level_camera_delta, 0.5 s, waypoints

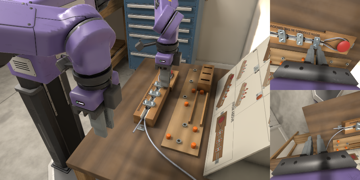R -85 329 307, 0 100 0, 43 0 90, 18. L 86 410 586, 0 100 0, 38 0 93, 12. Base. Camera 472, -3 60 80, 100 5 0

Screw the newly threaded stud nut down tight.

R500500500 L493501493499620500488 B500500500
